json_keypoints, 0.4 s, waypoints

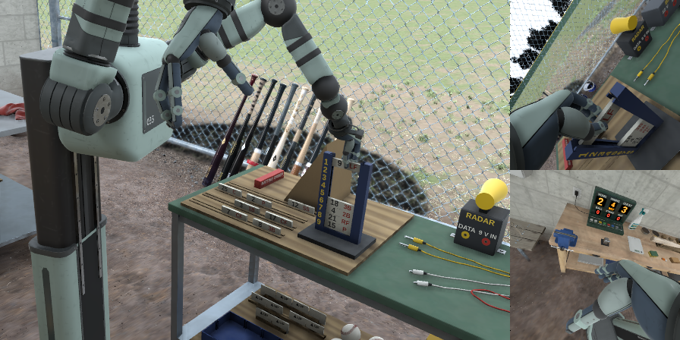R 397 -426 601, 48 -6 -88, -70 -63 -34, 81, tips 13 -10 103, 18 89 104, 3 90 105, -11 90 102. L 532 385 255, 0 -1 -100, -43 -90 1, 3, tips 13 -31 105, 21 -46 105, 4 -46 105, -10 -46 102. Base. Camera 599 -1021 766, -22 90 -37, 96 26 7
{"right": {"points": [340.0, -418.4, 706.0, 432.2, -393.7, 617.6, 362.1, -457.4, 583.9], "thumb": [12.5, -10.3, 103.3], "index": [17.8, 89.0, 104.3], "middle": [3.3, 89.6, 105.3], "ring": [-10.6, 89.9, 102.2]}, "left": {"points": [532.5, 386.5, 375.5, 527.1, 374.6, 255.6, 536.8, 395.1, 255.3], "thumb": [12.8, -30.9, 104.5], "index": [20.6, -45.9, 105.4], "middle": [3.8, -46.5, 104.7], "ring": [-10.5, -45.9, 102.1]}, "base": [0.0, 0.0, 0.000]}

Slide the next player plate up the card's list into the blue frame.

{"right": {"points": [341.1, -418.0, 705.8, 433.4, -393.3, 617.4, 363.2, -457.0, 583.7]}, "left": {"points": [534.7, 385.5, 309.6, 529.7, 374.8, 189.8, 538.3, 392.9, 189.4], "thumb": [15.0, -57.4, 91.6], "index": [16.0, -29.1, 96.6], "middle": [4.0, -40.5, 101.8], "ring": [-10.3, -42.5, 100.6]}, "base": [0.0, -0.1, 0.000]}
